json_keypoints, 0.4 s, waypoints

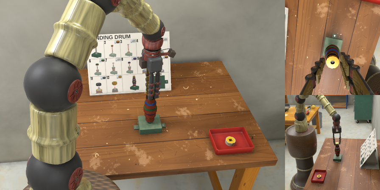R 585 -174 1011, -1 0 -100, -88 -47 1, 41. Camera -368 -258 1783, 76 10 -64, 13 -99 1
{"arm": {"points": [585.7, -173.6, 1130.8, 611.7, -159.5, 1010.6, 557.9, -188.0, 1011.0]}}

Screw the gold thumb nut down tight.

{"arm": {"points": [586.2, -173.7, 1131.0, 605.1, -163.3, 1010.9, 565.4, -184.3, 1011.2]}}
